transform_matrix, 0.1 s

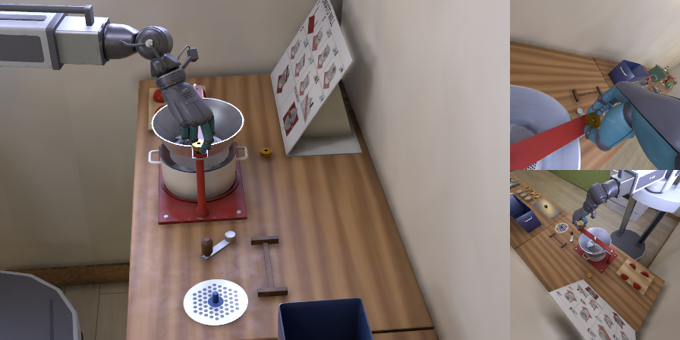R 644 -259 198, 1 2 -100, 51 -86 -1, 19, tips 15 31 121, 25 63 123, 8 67 123, -8 29 71, -16 31 61. Base. Camera 461 -1678 1142, 17 80 -58, 98 -21 0
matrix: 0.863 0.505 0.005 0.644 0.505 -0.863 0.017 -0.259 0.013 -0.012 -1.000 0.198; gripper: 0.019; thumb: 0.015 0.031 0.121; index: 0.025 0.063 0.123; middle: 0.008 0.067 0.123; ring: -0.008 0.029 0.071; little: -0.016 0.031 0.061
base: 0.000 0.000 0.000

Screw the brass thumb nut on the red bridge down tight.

matrix: 0.999 0.050 0.006 0.645 0.050 -0.999 0.008 -0.258 0.006 -0.007 -1.000 0.199; gripper: 0.005; thumb: 0.019 0.059 0.108; index: 0.022 0.048 0.118; middle: 0.006 0.047 0.114; ring: -0.008 0.028 0.067; little: -0.016 0.031 0.058
